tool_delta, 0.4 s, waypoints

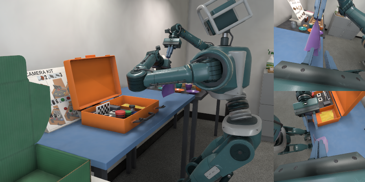R 204 102 1550, -29 83 -48, -86 -1 50, 2. L 183 176 1456, 46 42 78, 86 -1 -51, 35. Base. Camera 417, 0 21 98, 100 -1 0

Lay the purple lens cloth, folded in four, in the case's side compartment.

R500500500500500500501 L501500501500500500490 B500500500
